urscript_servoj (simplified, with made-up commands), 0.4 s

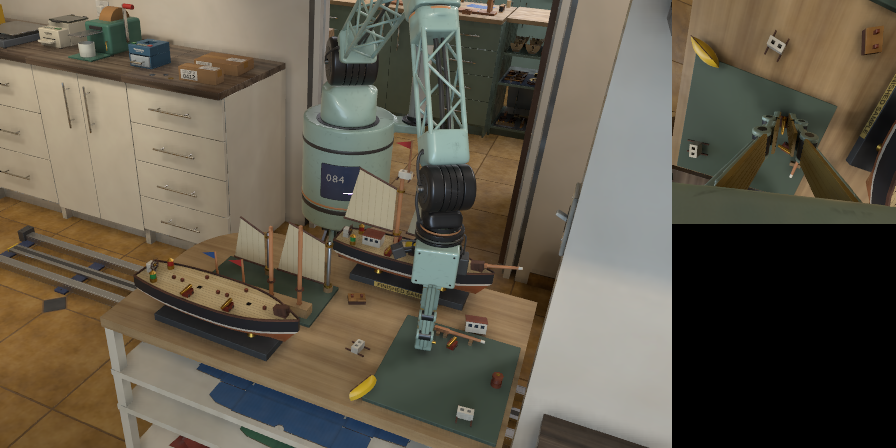R joints -19 53 94 0 34 111, 824 280 837, 0 0 -100, -100 4 0, 14. Torso joints 157. Base. Camera 1814 217 1635, -87 -12 -49, -16 99 4
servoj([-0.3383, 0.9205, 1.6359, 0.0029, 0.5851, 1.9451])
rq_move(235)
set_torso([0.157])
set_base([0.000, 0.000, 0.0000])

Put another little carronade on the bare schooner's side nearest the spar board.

servoj([-0.3237, 0.8747, 1.6405, 0.0092, 0.6313, 1.8949])
rq_move(254)
